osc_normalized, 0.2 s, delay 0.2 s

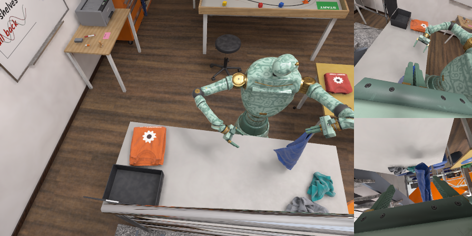R 469 -196 249, 26 82 -51, -96 29 -1, 100. L 529 141 565, 3 -78 -62, -100 -5 1, 3. Base. Camera 1248 -392 1766, -51 -16 -85, -16 98 -9

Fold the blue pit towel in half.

[0.000, 0.000, 0.000, 0.000, 0.000, 0.000, -0.81, 0.000, 0.000, 0.000, 0.000, 0.000, 0.000, 0.90, 0.000, 0.000, 0.000]
